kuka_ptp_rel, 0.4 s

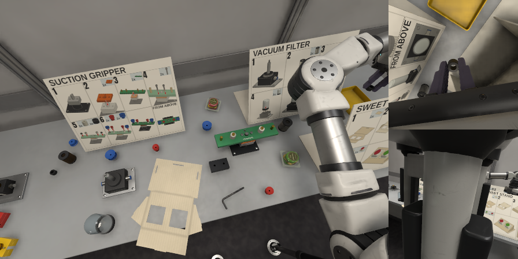R joints 1 102 82 85 79 99 138, 641 -394 181, -1 1 -100, -71 -71 0, 19. Torso joints 605. Base. Camera 356 290 655, 49 -8 -87, -22 -97 -4

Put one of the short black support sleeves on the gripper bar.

GRIP(0.0)
SET_base({forward 0.0, left 28.4, turn_left -0.01})
